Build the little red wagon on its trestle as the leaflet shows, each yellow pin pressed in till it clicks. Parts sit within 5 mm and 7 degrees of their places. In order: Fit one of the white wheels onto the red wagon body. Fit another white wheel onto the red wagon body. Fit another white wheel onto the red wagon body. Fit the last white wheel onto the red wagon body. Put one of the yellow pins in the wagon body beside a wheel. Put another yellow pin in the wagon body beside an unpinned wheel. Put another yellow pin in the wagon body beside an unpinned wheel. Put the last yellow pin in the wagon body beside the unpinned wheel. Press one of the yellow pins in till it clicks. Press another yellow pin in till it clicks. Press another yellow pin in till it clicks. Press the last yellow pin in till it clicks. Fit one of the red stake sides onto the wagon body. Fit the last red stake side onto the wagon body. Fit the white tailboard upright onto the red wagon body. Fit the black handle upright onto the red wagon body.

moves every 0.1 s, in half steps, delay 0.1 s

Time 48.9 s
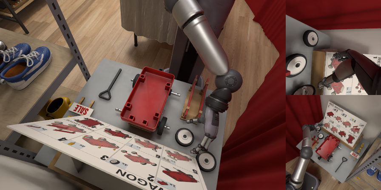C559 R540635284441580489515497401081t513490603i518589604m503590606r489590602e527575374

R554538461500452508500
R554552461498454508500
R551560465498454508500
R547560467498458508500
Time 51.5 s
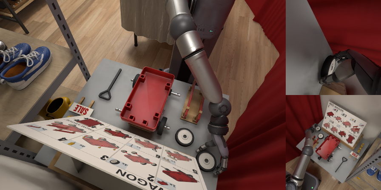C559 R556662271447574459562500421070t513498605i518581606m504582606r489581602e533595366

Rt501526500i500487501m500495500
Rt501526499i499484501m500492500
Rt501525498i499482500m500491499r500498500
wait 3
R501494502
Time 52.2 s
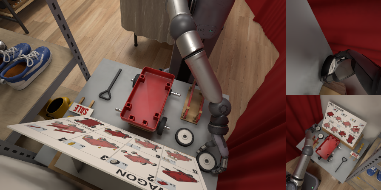C559 R556662271447574459562500421065t513502605i518580606m503580605r490576602e533595366

R501486502
R502472501
R502456501
R499436502
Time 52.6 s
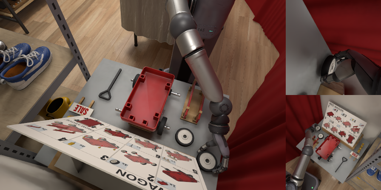C559 R556660271447574459562500421065t513502605i518580606m503580605r490576602e533594366

R498422506501500498500
R490410512500502492500
R482408520502508484500
R470416533503514474500
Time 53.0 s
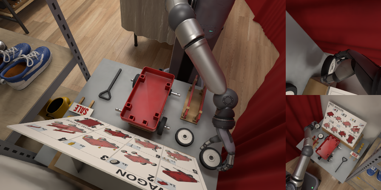C559 R555647272449576459561499421065t513502605i518580606m503580605r490576602e531587368

R459430543505518466500
R451448549505520460500
R448462552506522456500
R448470554506522456500
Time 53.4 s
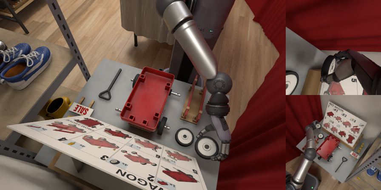C559 R549637278461586466552490415065t513502605i518580606m503580605r490576602e520578374

R448472554506522456500
R449474554506522456500
R449476554506522456500
R448476554508522457500
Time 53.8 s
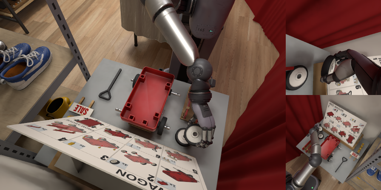C559 R540633288481594473536481409065t513502605i518580606m503580605r490576602e507574382

R448476554508522457500
R448476554508522457500
R448476554506522456500
R448476552506522456500
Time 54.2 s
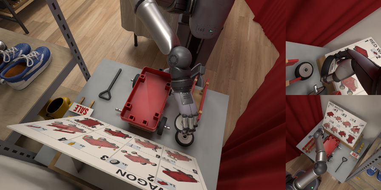C559 R532629297503598478519478404065t513502605i518580606m503580605r490576602e494575392

R448478552506522456500
R449480554506522456500
R449484554508522457500
R449488554508522457500
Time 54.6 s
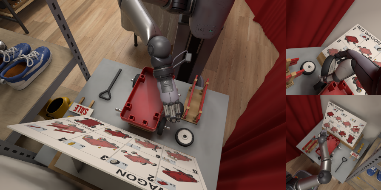C559 R523625305525595480500479402065t513502605i518579606m503580605r490576602e483578404

R449496554508522457500
R448504554506522456500
R448512554506520458500
R449522554506520456500
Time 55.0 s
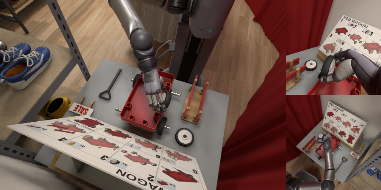C559 R515625314546586479483485403065t513502605i518579606m503580605r490576602e475585416

R449528554506522458500
R452532551507522458500
R458530546506518464500
R469526535506514472500
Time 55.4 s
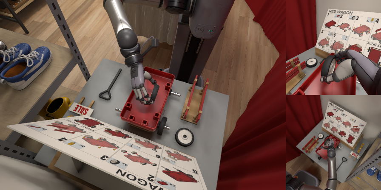C559 R507628322561575475470493405065t513502605i518580606m503580605r490576602e469596428

R481520524503508482500
R490512512
R496506505501502496500
hold
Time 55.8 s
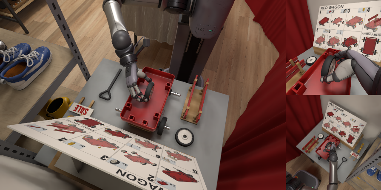C559 R503632327569567473463500407065t513502605i517580606m503580605r490576602e468603435

R502498501
hold
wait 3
R502498499t500525498m501492500
hold
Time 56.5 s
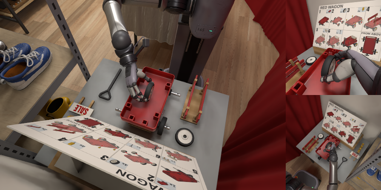C559 R503632327569567473463500407065t513502605i517580606m503580605r490576602e468603435

R502498499
hold
hold
R504500501498500499500
R504502501497500497500
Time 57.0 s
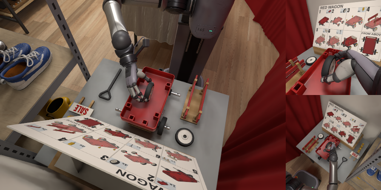C559 R503632327569567473463500407065t511502605i518579606m504580605r490576602e468603435

R504506501497500495500
R504508501
R504510501t503525498
R502510501
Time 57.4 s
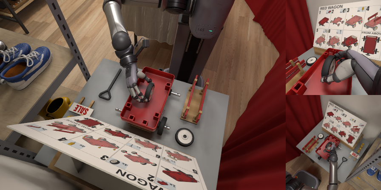C559 R503633327571565472463499407065t511502605i518579606m504580605r490576602e468603435

hold
hold
R502500501
hold
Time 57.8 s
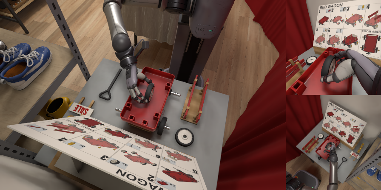C559 R503635327571565472463500407065t513502605i518579606m504580605r490576602e468604435

hold
Rt501513500i499492501m500496500
Rt499500500i500499500m500499500
Rt500499500i500501500m500502500r500502500
Rt500498500i500503500m500503500r500503500
Rt500497500i500504500m500504500r500505500
hold
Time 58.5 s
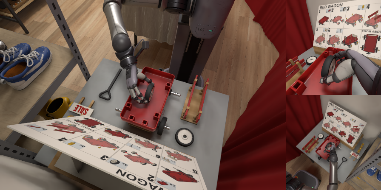C559 R503635327571565472463500407071t512499605i518583605m503582605r489578602e468604435

Rt500498500r500505500
Rt500499500r500504500
R504498499501500502500t500495499i500503499m500503500r500506500
R504498499502500507500
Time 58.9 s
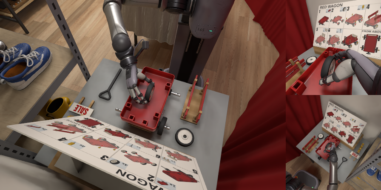C559 R503635327571565472463500407076t512496605i518585605m503585605r489584603e468604435

R507498498506500516500i500502500
R507498498511500528500
R507496498514500537500
R507496498517500542500
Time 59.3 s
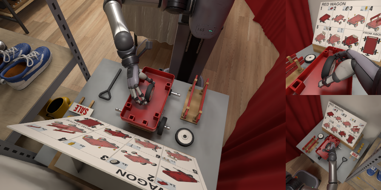C559 R504635327566571474463499407081t512492604i518588605m503587605r489588603e468602434

R507496496517500542500
R509496496517500542500
R509496496517500542500
R509496496517502544500
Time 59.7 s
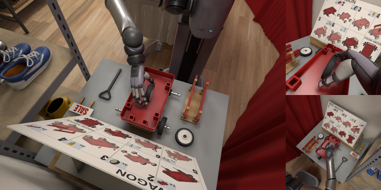C559 R504635326544588483463500407081t512492604i518587605m503587605r489588603e470594428

R509496496517502544500
R509496496517502544500
R509498496517500542500
R509498496517500542500
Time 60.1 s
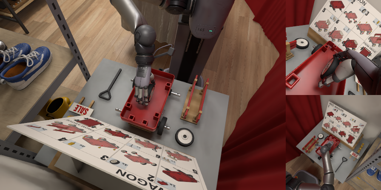C559 R505635326520598492463500407081t512492604i518587605m503587605r489588603e474585422

R509498498514500537500
R507498498512500530500
R504498499507500519500
hold
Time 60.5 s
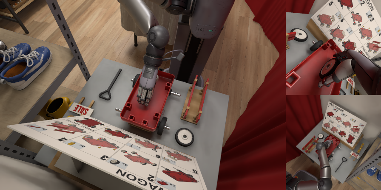C559 R505635326501600499463500407081t512492604i518587605m503587605r489588603e479578415

R502500501501500504500
hold
hold
hold
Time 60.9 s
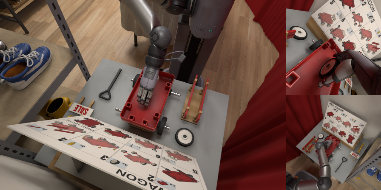C559 R505635326496600501463499407081t512492604i518587605m503587605r489588603e480576413

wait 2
R503500503
R503500503502498499500
R503500505t500507501i500496501m500496500r500497500
R503498503i500488501m500488500r500489500
Rt500506500i500489500r500489500
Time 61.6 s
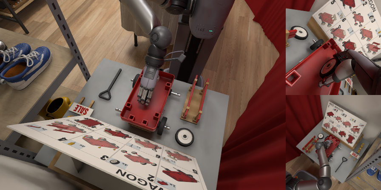C559 R505635326497600502463500407080t512494604i518586605m503586605r489587603e480577413

Rt500504500i500498499m500495500r500496500
Rt501506501i500502500m500501500r500497500
Rt501517502i500496501m500498500
Rt501526500i499487501m500493499
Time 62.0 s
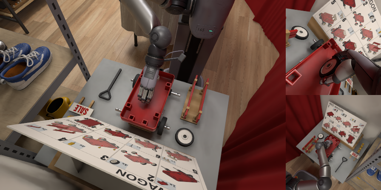C559 R505635326497600502464501407069t513498604i518580605m503579605r489578603e480577414

Rt500526499i499484501m500490499
Rt500525498i500483500m500488499r500499500
hold
hold
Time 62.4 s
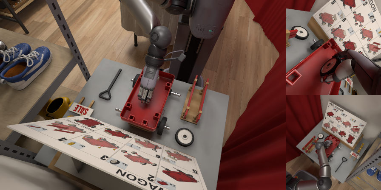C559 R505635326497600502464501407065t513502605i517579606m503580605r490575603e480577414

Ri499484501
hold
hold
R502494501
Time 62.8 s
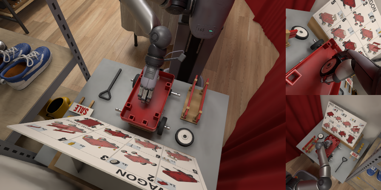C559 R505635326497600502464501407065t512501605i517579606m503579605r490575603e480577414

R502486501
R502474501
R504464501
R514458502502500501500
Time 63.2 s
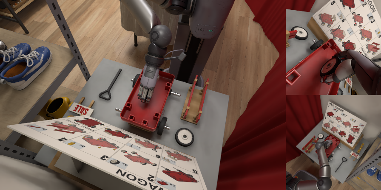C559 R505634327497600502464501407065t512501605i517579606m503579605r490575603e480576414

R528456504504500499500
R556460507509500496500
R582466511516500496500
R606478513520500495500
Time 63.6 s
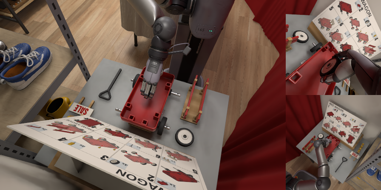C559 R509627327498600504464503407065t512501605i517579606m503579605r490575603e482573413

R618496516522500494500
R618522516523500492500
R610546516521500491500
R590568513518500495500
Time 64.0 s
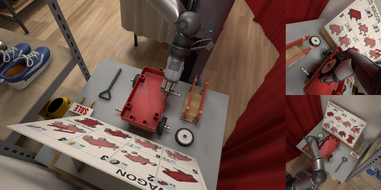C559 R527626330501599516464515408065t512501605i517579606m503579605r490575603e491567405

R570584509514500496500
R546592507
R526590505505500497500
R512580503
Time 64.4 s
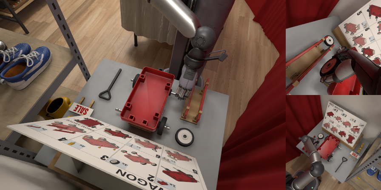C559 R540638332504597525464525410065t512501605i517579606m503579605r490575603e498567396

R504566501t500526499i500484501m501490500
R502548501
R502530501
R502516501
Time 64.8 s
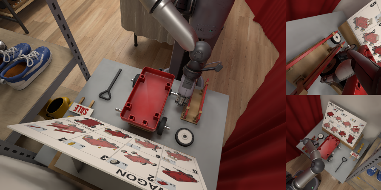C559 R541650332505596526465526410065t512502605i517579606m503579605r490575603e499571391

hold
hold
hold
hold
R499498502t501521499i500488500m500490499
